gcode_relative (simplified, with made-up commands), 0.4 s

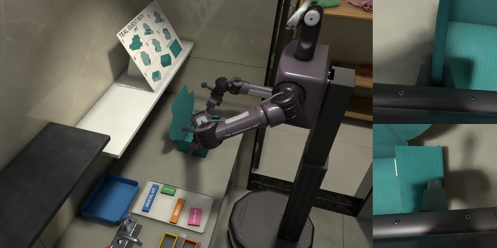R 496 -168 96, 37 0 -93, 1 -100 1, 0. L 494 103 20, 36 1 -93, 3 -100 0, 10. Base. Camera 52 1225 1276, 29 -69 -66, -93 -37 -2

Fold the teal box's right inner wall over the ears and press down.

T1 G91 G1 X-0.4 Y10.7 Z4.7 A-0.2 B0.0 C0.0 S40.0
T2 G91 G1 X0.0 Y0.0 Z0.0 A0.0 B0.0 C0.0 S8.9
